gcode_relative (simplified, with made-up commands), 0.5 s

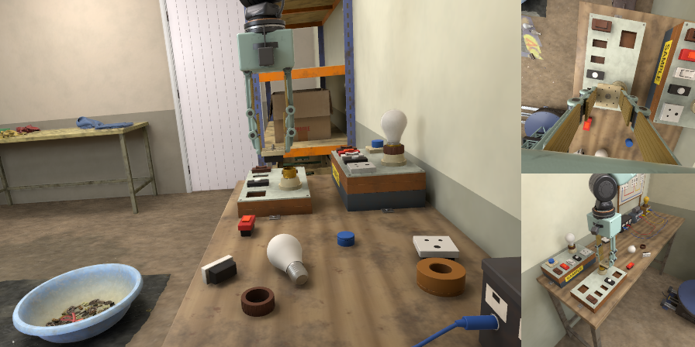R 597 778 152, -1 -2 -100, 100 2 -1, 52. Base. Camera 636 -70 294, -8 97 -25, 99 6 -9

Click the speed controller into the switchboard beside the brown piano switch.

G91 G1 X24.6 Y103.5 Z-2.1 A0.2 B0.3 C-0.7 S43.5
